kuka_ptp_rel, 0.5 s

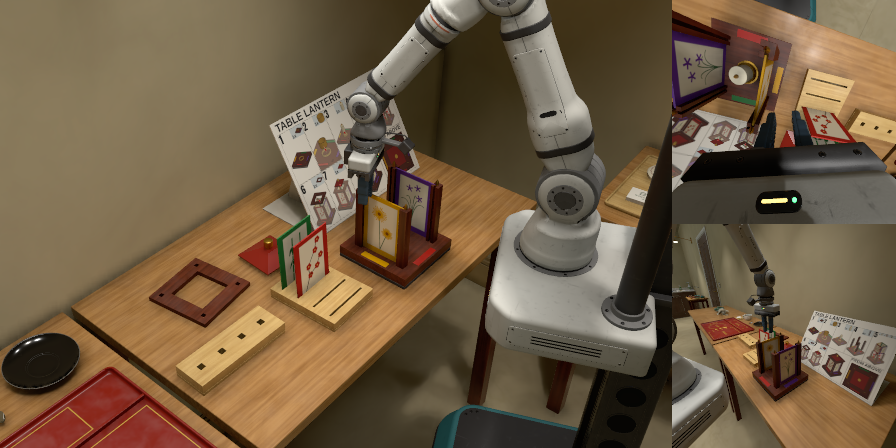R joints 7 19 126 1 35 -5, 468 -47 220, 0 1 -100, 5 100 1, 22. Torso joints 590. Base. Camera 150 1284 1193, 22 -76 -61, -96 -28 0

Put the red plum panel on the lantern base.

PTP_REL {A1 -6.65, A2 6.37, A3 -9.16, A4 0.94, A5 4.13, A6 -34.04}
